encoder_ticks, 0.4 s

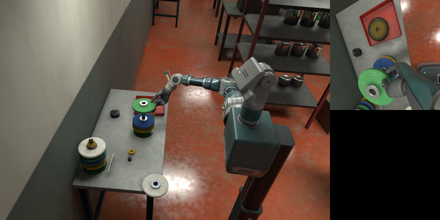R joints -15 72 11 78 99 -55 112, 504 -538 248, 78 55 -32, -12 -37 -92, 8, tips 19 54 117, 21 79 126, 3 75 126, -10 40 66, -22 39 60. Torso joints 856. Base. Camera 315 764 1246, 6 -78 -63, -99 -13 6
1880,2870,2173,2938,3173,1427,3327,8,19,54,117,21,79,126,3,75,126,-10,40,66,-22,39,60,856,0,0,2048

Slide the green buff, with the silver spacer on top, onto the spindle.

1933,2849,2094,2919,3126,1455,3323,0,22,77,98,21,62,123,4,62,122,-10,40,66,-21,39,60,856,0,0,2048
